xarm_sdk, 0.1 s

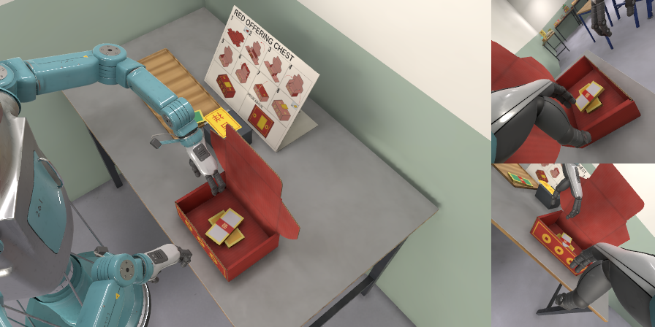R 405 -187 132, 0 0 -100, 88 47 0, 60, tips 15 9 124, 21 84 126, 4 84 125. L 536 57 120, 1 -2 -100, -54 84 -2, 64, tips 15 -8 124, 21 -87 126, 4 -87 125. Base. Camera 524 -611 1173, 10 55 -83, 98 -19 -1
right.set_servo_cartesian([405.2, -187.2, 131.8, -179.8, -0.1, 117.9])
right.set_gripper_position(529)
right.move_thumb(15.2, 9.5, 124.4)
right.move_index(21.2, 84.3, 125.5)
right.move_middle(4.3, 84.3, 125.2)
left.set_servo_cartesian([535.9, 56.7, 119.7, -178.8, 0.1, -147.6])
left.set_gripper_position(567)
left.move_thumb(15.1, -7.8, 124.4)
left.move_index(21.3, -86.9, 125.6)
left.move_middle(4.4, -87.0, 125.3)
base.move(0.0, 0.0, 0.0)

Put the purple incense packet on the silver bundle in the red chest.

right.set_servo_cartesian([405.3, -187.3, 132.1, -179.8, 0.0, 117.9])
right.set_gripper_position(533)
right.move_thumb(15.5, 9.3, 124.3)
right.move_index(21.2, 84.5, 125.6)
right.move_middle(4.3, 84.2, 125.2)
left.set_servo_cartesian([516.8, 108.3, 116.6, -178.3, -0.1, -145.7])
left.set_gripper_position(493)
left.move_thumb(15.0, -12.2, 124.4)
left.move_index(21.3, -84.0, 125.6)
left.move_middle(4.4, -85.0, 125.3)
